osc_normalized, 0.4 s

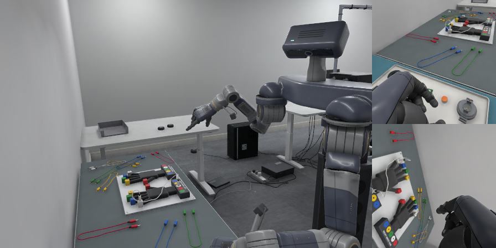R 352 -442 1094, 20 -62 -76, 95 31 0, 72, tips 15 -12 123, 15 106 124, 6 43 74, -10 40 66, -21 39 60. L 426 216 883, -35 -44 -83, -78 62 0, 12, tips 15 -28 124, 15 -66 126, 7 -43 74, -10 -40 66, -21 -39 60. Base. Camera 659 836 1451, -18 -95 -25, -98 20 -4

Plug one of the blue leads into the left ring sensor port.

[-0.004, 0.008, 0.004, 0.000, 0.000, 0.000, -0.49, 0.000, 0.000, 0.000, 0.000, 0.000, 0.000, 0.000, 0.000, 0.000, 0.000, 0.000, 0.000, 0.000, 0.000, 0.000, -0.003, 0.006, 0.000, 0.000, 0.000, 0.000, 0.75, 0.000, 0.000, 0.000, 0.000, 0.000, 0.000, 0.000, 0.000, 0.000, 0.000, 0.000, 0.000, 0.000, 0.000, 0.000, -0.117, 0.468, 0.200]
